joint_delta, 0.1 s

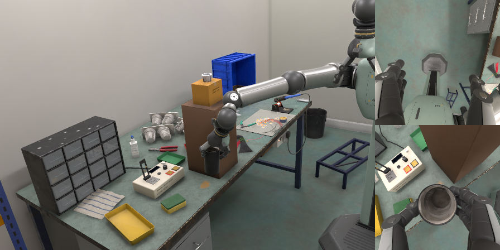R joints 101 8 130 27 51 69 59, 701 -521 193, -12 -50 -86, -89 44 -13, 60, tips 0 -38 145, 23 32 146, 0 39 147, -23 35 147. L joints 162 -16 -142 66 -65 90 -114, 485 -29 517, 0 0 -100, 0 -100 0, 126, tips 0 76 145, 23 -74 147, 0 -74 147, -23 -74 147. Torso joints 658. Camera 1613 308 870, -63 -67 -40, -69 71 -10

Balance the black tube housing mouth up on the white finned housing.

R553491517519506545486485t500515497i500494499m500490499r500490499
